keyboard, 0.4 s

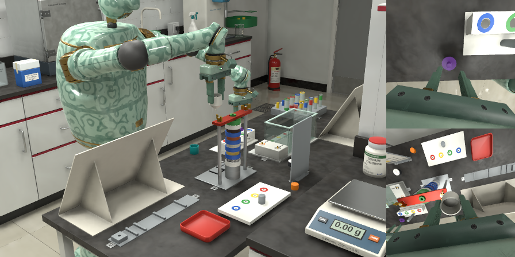R 65 442 1475, 0 100 0, -66 0 -75, 43. L 208 718 2058, 0 100 -1, -84 0 -55, 40. Base. Camera 794, -1 35 94, 100 3 0

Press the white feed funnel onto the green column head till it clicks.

R> d34 f14 w54 x13
